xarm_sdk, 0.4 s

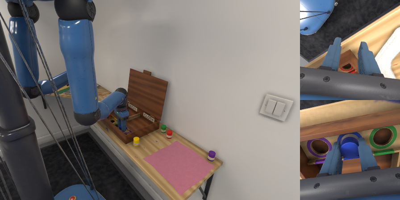R 367 -95 50, 0 0 -100, 20 98 0, 33. L 333 265 126, 0 0 -100, 84 55 0, 34. Base. Camera -229 -745 627, 74 54 -40, 61 -79 5
right.set_servo_cartesian([367.3, -95.3, 49.9, -179.9, 0.0, 168.4])
right.set_gripper_position(296)
left.set_servo_cartesian([332.9, 265.0, 125.8, 180.0, 0.0, 123.2])
left.set_gripper_position(309)
base.move(0.0, 0.0, 0.0)

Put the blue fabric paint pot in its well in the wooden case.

right.set_servo_cartesian([367.6, -95.2, 47.8, -180.0, 0.0, 168.0])
right.set_gripper_position(432)
left.set_servo_cartesian([332.9, 264.9, 125.8, 180.0, 0.0, 123.2])
